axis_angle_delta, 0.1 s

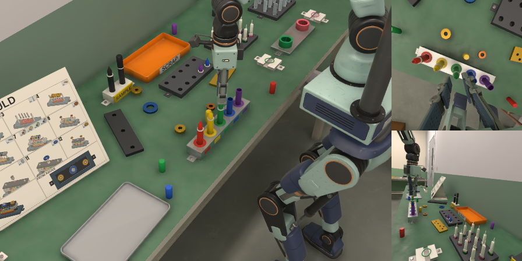R 285 290 145, 0 0 -100, 71 -70 0, 27. Base. Camera -387 1126 1051, 48 -52 -70, -73 -68 1

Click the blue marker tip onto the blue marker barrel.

position: 1.7 -1.4 1.9; rotation: -0.44 0.89 -0.13 0.2
base: 0.0 0.0 0.0
